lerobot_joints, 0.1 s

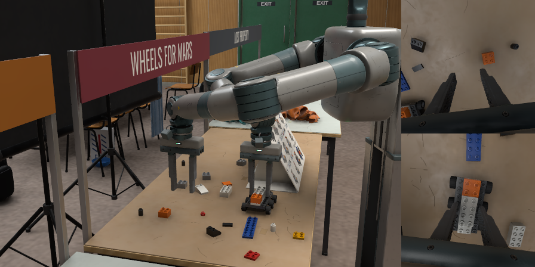R joints 76 0 -105 112 -110 81 -133, 377 106 54, 0 0 -100, 92 -39 0, 43. L joints 82 33 -98 93 83 -78 -51, 632 170 101, 0 0 -100, 92 -38 0, 52. Torso joints 734. Base. Camera 612 1474 623, -3 -97 -26, -100 3 -1
{"right_j1.pos": 75.5, "right_j2.pos": 0.3, "right_j3.pos": -105.3, "right_j4.pos": 111.6, "right_j5.pos": -109.7, "right_j6.pos": 81.4, "right_j7.pos": -132.6, "right_grip.pos": 33, "left_j1.pos": 82.2, "left_j2.pos": 32.7, "left_j3.pos": -97.8, "left_j4.pos": 93.3, "left_j5.pos": 82.5, "left_j6.pos": -78.4, "left_j7.pos": -50.7, "left_grip.pos": 40, "t1.pos": 734.4, "forward.pos": 0.0, "left.pos": 0.0, "turn_left.pos": 0.0}

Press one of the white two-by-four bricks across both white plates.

{"right_j1.pos": 75.7, "right_j2.pos": 0.2, "right_j3.pos": -105.2, "right_j4.pos": 111.7, "right_j5.pos": -109.2, "right_j6.pos": 81.7, "right_j7.pos": -132.5, "right_grip.pos": 37, "left_j1.pos": 82.3, "left_j2.pos": 32.8, "left_j3.pos": -97.7, "left_j4.pos": 93.6, "left_j5.pos": 82.5, "left_j6.pos": -78.5, "left_j7.pos": -50.5, "left_grip.pos": 40, "t1.pos": 734.4, "forward.pos": -0.1, "left.pos": 0.1, "turn_left.pos": 0.0}
